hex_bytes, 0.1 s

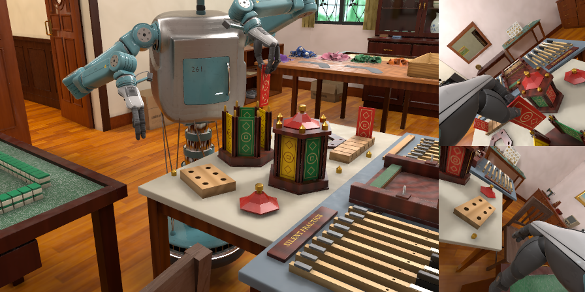R -261 394 1236, 0 100 0, 35 0 -94, 96, tips 15 -12 123, 21 106 124, 4 106 125. L 149 225 1337, 1 99 -11, -82 7 56, 0, tips 15 -40 124, 21 -54 126, 4 -54 126. Base. Camera 544, 0 34 94, 100 1 0

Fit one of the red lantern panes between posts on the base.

80080080080080080000080080080080080080080080080080E80480F7FC80382BFFF800800800800800800800800800800800800
